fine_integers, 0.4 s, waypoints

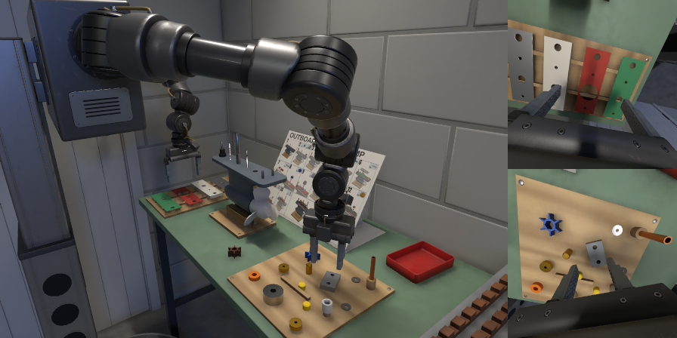R 442 -450 66, 0 0 -100, 49 -87 0, 52. L 360 242 97, 0 1 -100, -100 -3 0, 110. Base. Camera -77 -959 560, 50 80 -34, 84 -54 -3
44203,-44994,6641,-30365,-7884,46,5165,35968,24234,9747,-22503,21854,52,11000,0,0,0

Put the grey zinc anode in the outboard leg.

44890,-45902,3933,-30354,-8033,-42,5165,35996,24237,9749,-22507,21853,54,11000,-5,-2,11
